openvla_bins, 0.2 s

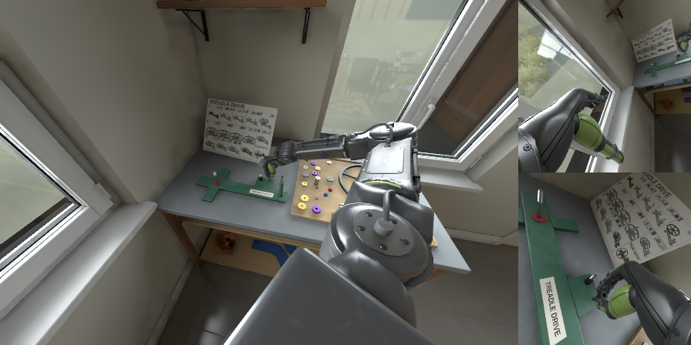R 49 11 817, 0 73 68, -45 -61 65, 9, tips 15 32 124, 24 54 125, 7 59 124, -10 43 56, -22 42 51. L -319 194 -41, -10 56 82, 35 79 -49, 96, tips 15 12 123, 21 -106 124, 4 -106 125, -13 -107 122, -28 -104 102. Base. Head -48 42. Camera 616, 0 -74 -67

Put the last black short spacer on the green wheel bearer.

127 128 129 128 128 128 0 128 128 128 128 128 128 128 128 128 128 128 128 128 128 128 128 128 128 128 128 128 255 128 128 128 128 128 128 128 128 128 128 128 128 128 128 128 128 128 128 128 128
